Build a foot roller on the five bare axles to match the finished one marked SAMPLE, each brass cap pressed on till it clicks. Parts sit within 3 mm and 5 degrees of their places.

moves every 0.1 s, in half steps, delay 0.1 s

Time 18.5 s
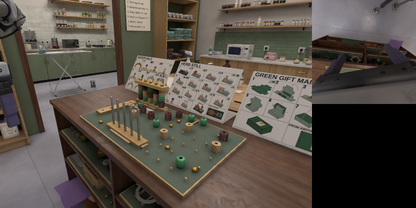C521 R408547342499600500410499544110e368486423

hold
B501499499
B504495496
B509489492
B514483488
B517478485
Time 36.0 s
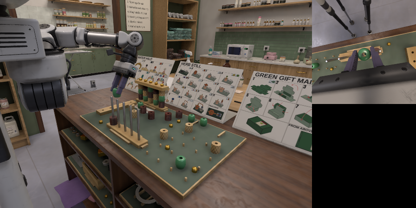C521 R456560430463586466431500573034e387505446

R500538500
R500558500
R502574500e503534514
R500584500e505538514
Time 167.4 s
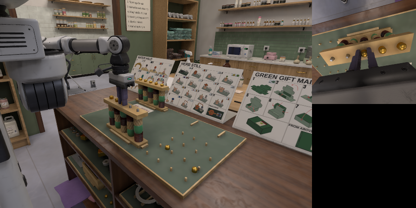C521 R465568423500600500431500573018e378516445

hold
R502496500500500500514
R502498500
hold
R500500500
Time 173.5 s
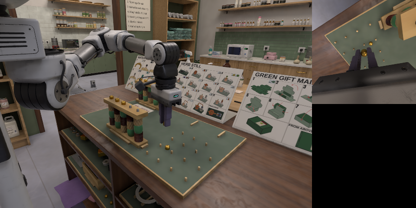C521 R503570391501600500448500586018e433506453

R427462567500496502500
R425468569500496502500
R423478569500496502500
R427490567
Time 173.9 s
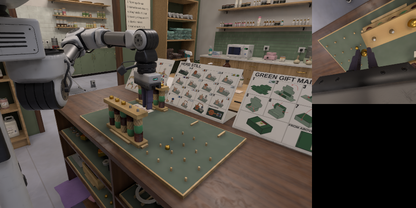C521 R487562405500600500446500584018e407509454

R442500554500498500500
R460506536500498500500
R481506519
R496504506
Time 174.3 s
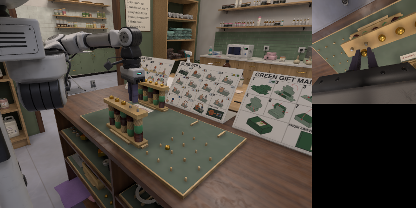C521 R476562415500600500445500584018e393515452

hold
R500500500
hold
R494500496
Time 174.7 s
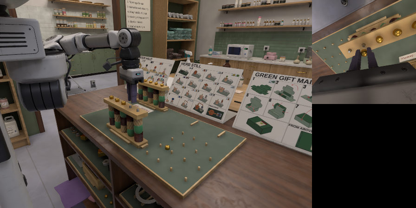C521 R476562416500600500445500584018e393515452

R488502494
R486504493
R490506494
R496512496e496494496
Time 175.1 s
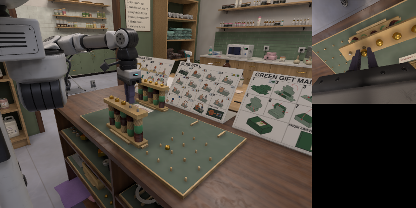C521 R473563414500600500445500584018e391516451

R498518500e498496496
R500518500e500508502
R500518500
R500518500
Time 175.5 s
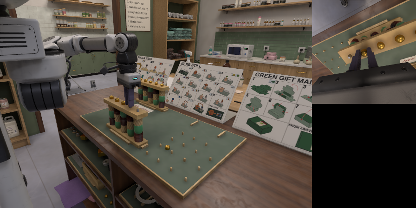C521 R473567414500600500445500584018e391516451

R500518500
hold
hold
R500510500
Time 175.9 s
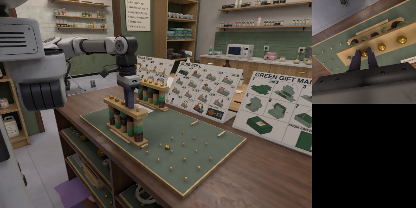C521 R473568414500600500445500584018e391517452

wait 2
R500504500
R500496500
R500494500
hold
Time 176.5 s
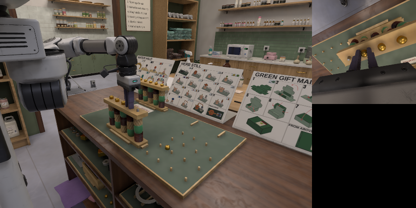C521 R473568414500600500445500584018e391517452

hold
R502496500500498500514
R500498500
hold
hold
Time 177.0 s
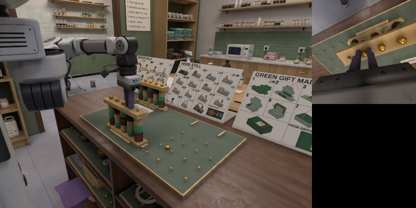C521 R473568414500600500444500583021e391517452

R500500500
hold
hold
R500500500
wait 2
R500478500
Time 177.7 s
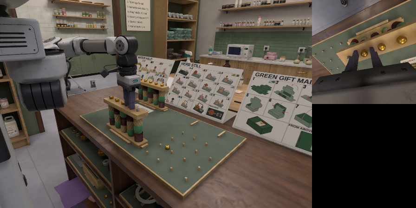C521 R473568414500600500444500583032e391517452

R504458498500504500500
R522458491500514504500
R541468482496524508504
R553488476496532510500
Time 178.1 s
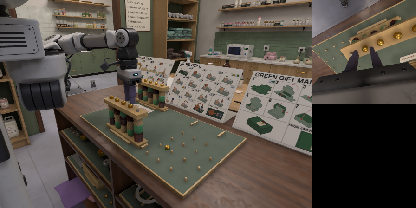C521 R476561413498600499451500587032e399513453

R557506474496534512500
R557520472496534512500
R557530474498536510500
R557540476498536510500e596510504
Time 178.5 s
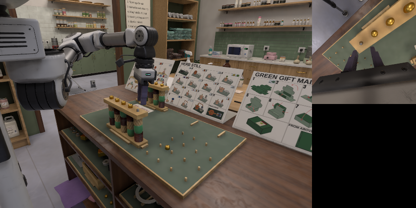C521 R488563407489599497474500597036e421513456

R557552476498534512500
R557566476500534510500
R555576476500534510500
R551584478502532510500
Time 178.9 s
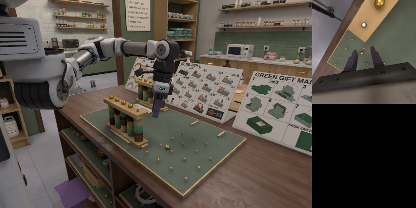C521 R501575402480598500500500600036e442519455

R545584482502526508500
R533570487502520504500
R520548493500514502500
R510524496
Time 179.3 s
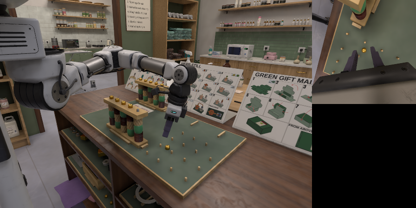C521 R509591399474597505519500598036e455526453

hold
hold
hold
R498516498
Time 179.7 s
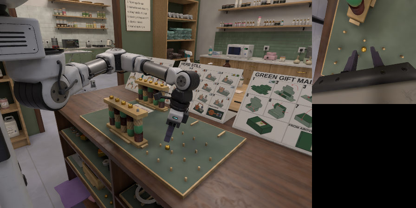C521 R510593398475597505520500598036e455527453

R494532496
R494542496
R498540498
R498530498
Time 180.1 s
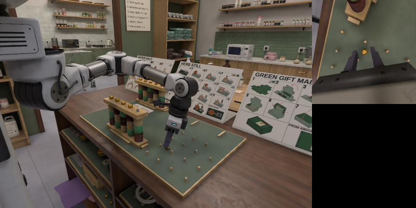C521 R509601397475597505520500598036e456531453

R500516500
hold
hold
R500500500500500500472
hold
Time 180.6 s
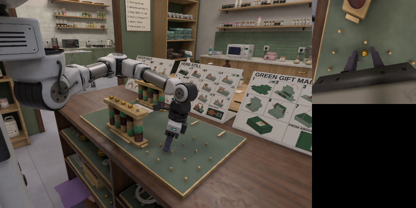C521 R509603397475597505520500598036e456532453

hold
hold
hold
hold
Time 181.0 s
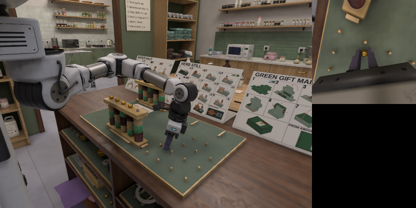C521 R509603397475597505520500598018e456532453

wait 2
R500480500
R498456500
R488432504502496500500
R478414507500494500500
